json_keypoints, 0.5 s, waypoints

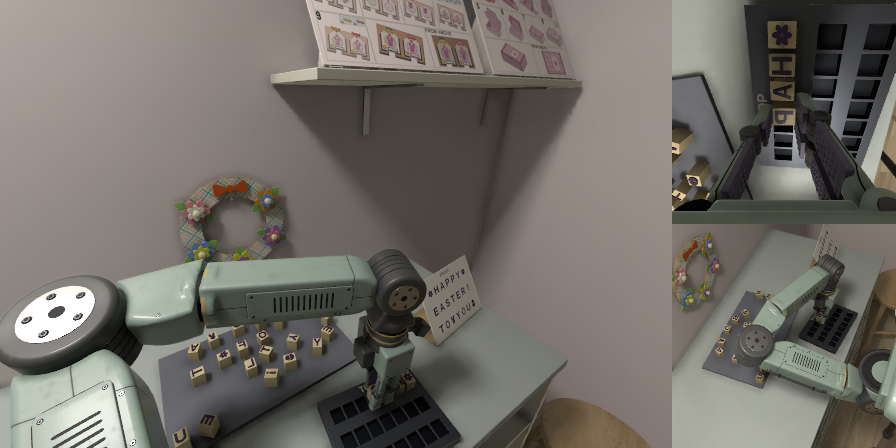R 488 -288 50, 7 -1 -100, -99 12 -7, 23. Base. Camera 235 -48 531, 78 -48 -41, -52 -85 0
{"arm": {"points": [479.3, -287.5, 170.0, 509.3, -290.9, 51.9, 466.4, -285.6, 48.8]}, "base": [0.0, 0.0, 0.000]}

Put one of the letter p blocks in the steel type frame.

{"arm": {"points": [490.9, -288.0, 162.0, 501.0, -289.8, 42.1, 481.2, -287.2, 42.0]}}
